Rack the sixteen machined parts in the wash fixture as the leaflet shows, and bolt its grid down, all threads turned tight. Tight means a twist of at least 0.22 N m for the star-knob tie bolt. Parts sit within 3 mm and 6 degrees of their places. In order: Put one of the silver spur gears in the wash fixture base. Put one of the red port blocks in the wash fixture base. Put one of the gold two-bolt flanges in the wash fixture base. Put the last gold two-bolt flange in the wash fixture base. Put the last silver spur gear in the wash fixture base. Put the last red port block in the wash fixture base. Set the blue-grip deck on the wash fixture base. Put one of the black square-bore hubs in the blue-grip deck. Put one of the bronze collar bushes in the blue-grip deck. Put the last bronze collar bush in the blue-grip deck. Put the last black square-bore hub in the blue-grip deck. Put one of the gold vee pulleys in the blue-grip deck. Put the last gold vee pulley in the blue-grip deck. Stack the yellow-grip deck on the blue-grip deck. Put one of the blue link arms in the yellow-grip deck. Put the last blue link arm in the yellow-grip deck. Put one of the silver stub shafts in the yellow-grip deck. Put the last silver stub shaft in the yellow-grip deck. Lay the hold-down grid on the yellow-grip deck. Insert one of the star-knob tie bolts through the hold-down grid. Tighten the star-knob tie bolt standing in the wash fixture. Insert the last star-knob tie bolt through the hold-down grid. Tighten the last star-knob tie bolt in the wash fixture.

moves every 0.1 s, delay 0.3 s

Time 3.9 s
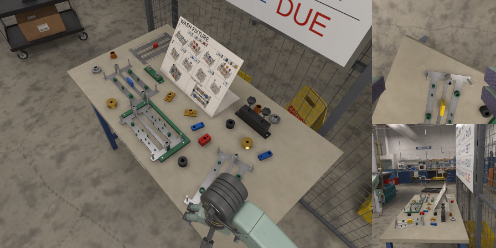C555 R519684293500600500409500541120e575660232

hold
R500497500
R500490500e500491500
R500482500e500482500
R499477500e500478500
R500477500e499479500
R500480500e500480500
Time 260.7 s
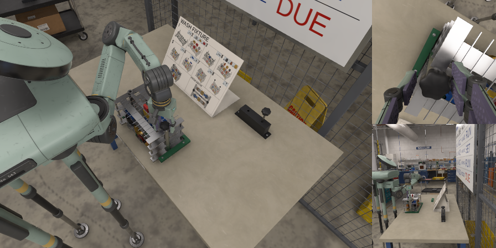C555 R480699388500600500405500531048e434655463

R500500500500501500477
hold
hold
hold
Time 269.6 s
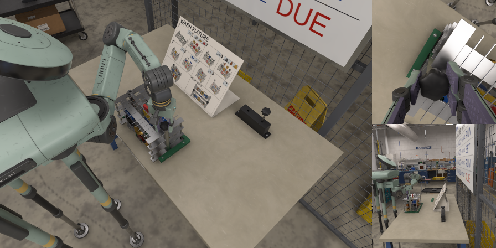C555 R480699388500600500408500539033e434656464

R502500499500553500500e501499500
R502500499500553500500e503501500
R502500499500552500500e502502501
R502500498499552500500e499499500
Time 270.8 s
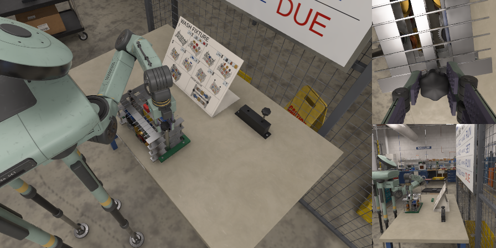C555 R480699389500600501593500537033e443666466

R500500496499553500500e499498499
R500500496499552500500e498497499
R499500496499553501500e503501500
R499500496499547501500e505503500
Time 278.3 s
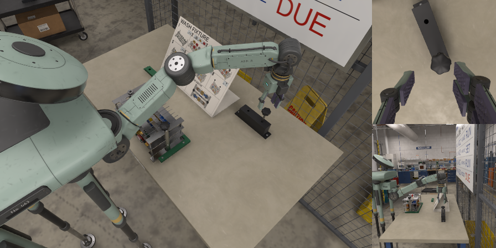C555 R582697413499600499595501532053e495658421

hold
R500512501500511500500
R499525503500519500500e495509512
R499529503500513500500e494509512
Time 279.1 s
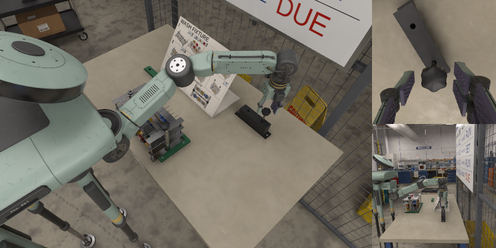C555 R583708415500600500598500518053e495663424

hold
hold
R500500500500500500471
hold
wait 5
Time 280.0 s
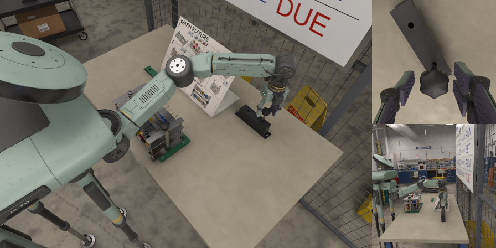C555 R583711415500600500598500518053e495664425

hold
hold
hold
hold
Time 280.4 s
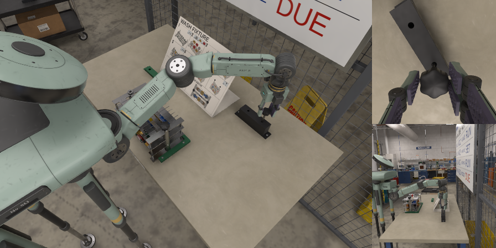C555 R583711415500600500598500518036e495664425

hold
R500497500
R500483500
R499467500
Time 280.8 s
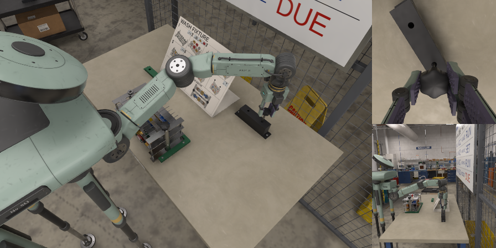C555 R583711415500600500598500518034e495664425

R496457501500499500500
R491457503500495500500e496479490
R478464508500480500500e482476504
R466475512500464500500e468479519
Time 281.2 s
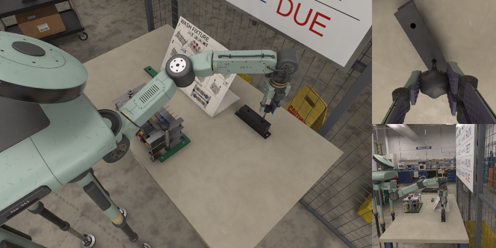C555 R583703415500600500598500518033e495662423

R462483514500458500500e466488525
R464488513499457501500e469494523
R467490512499456501500e472498520
R469491511499456501500e474498517
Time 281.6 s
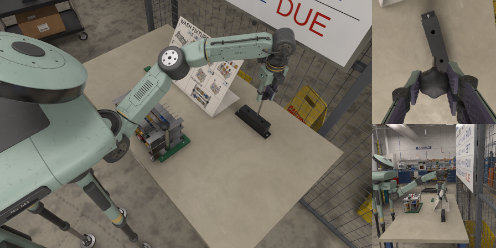C555 R574688418501600501588499547033e487652425

R469492511499456501500e475500516
R470491510499456501500
R471491510500455500500e475499512
R471491510500456500500e475498511
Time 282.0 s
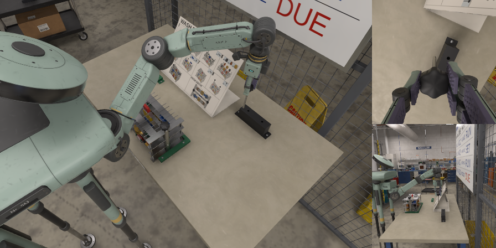C555 R559683424501600500541499591033e474650434

R472492511499457501500e475497509
R472492511499456501500e476498508
R472492510500456500500
R472492510500457500500e474495504
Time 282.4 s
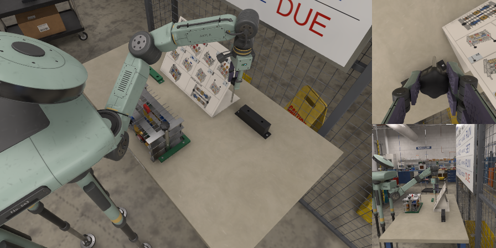C555 R546679428501600501475500597033e462649440

R471491510499457501500e475497504
R470491511499456501500e473495503
R469490511500455501500e472498503
R467489511500456500500
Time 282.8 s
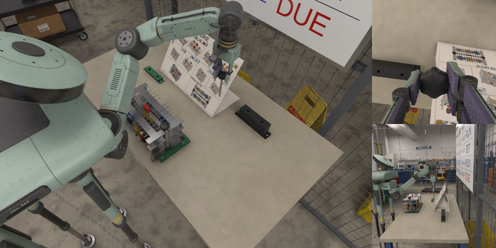C555 R534675433501600501420500561033e450647442

R466490512500457500500e469498501
R465489513500458501500e469498499
R466490513500463501500
R471491510500472500500
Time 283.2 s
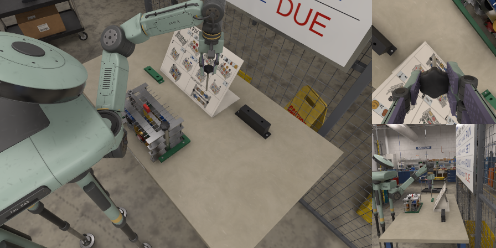C555 R520671438501600500400501497033e437646443

R483494505499485500500
R495498502499495501500
R501500501500499501500
R501500500
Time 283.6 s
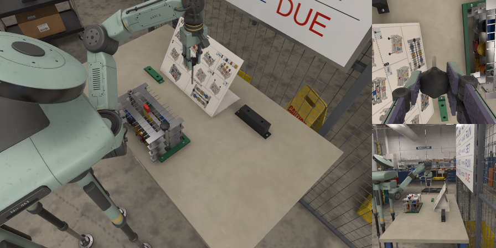C555 R505667443501600501417501445033e423644442

B499501500
B494504500
B484510500
B472517500
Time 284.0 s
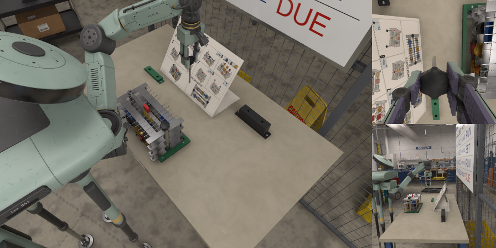C555 R504666443500600500419500441033e422643441

B462523500
B455528500
B452531500
B450532500
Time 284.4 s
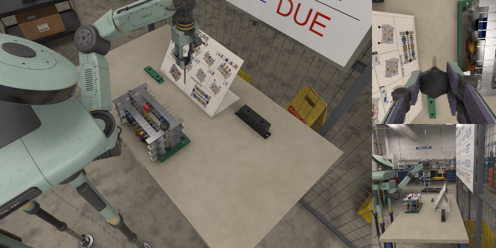C555 R497666442499600500419499441033e415643440

B449531500
B453529500
B460525500
B468520500
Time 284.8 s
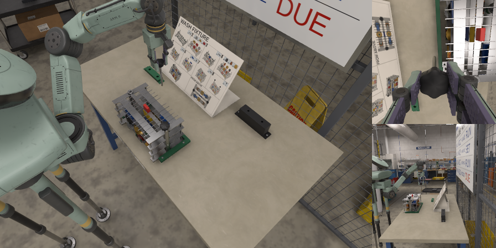C555 R472666439500600500419500441033e390643437

B478513500
B490506500
hold
hold
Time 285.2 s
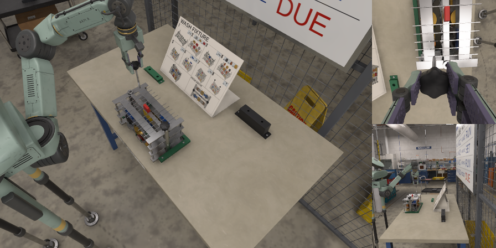C555 R450666436500600500419500441033e368643433

hold
hold
hold
hold
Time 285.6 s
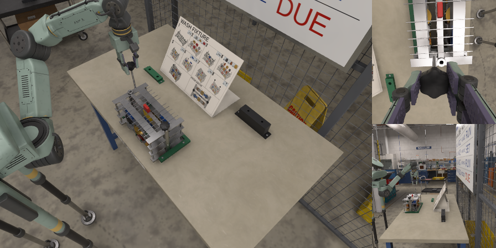C555 R448666435500600500419500441033e366643433

R491501501500490500500
R483502502500480500500
R483506502500479500500e482506501
R487511502500482500500e489513507
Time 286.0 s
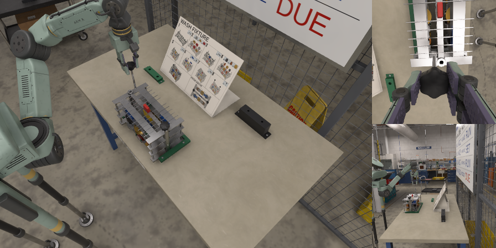C555 R448666435500600500419500441033e366643433

R493509502500490501500e494510506
hold
R500499499500499500500
hold
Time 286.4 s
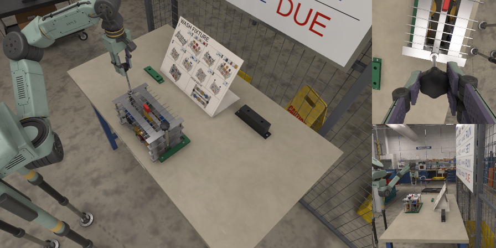C555 R441669436500600500440501420033e358645433

hold
R500500500
R501502501
R501505501
